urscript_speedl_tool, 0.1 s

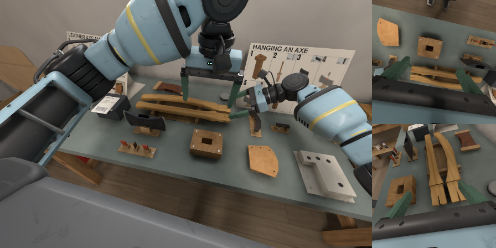R 192 370 427, -81 55 19, 22 0 97, 110. L 58 228 294, 0 100 0, -97 0 25, 110. Base. Head 15 48. Camera 481, 0 75 66, 100 0 0

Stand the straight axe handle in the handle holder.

speedl(in_tool([0.032, 0.009, 0.033, -0.02, -0.05, 0.01]), a=5) # right
rq_move(0) # right
speedl(in_tool([0.000, 0.000, 0.000, 0.00, 0.00, 0.00]), a=5) # left
rq_move(0) # left
set_base([0.000, 0.000, 0.00])
set_head([0.00, 0.00])
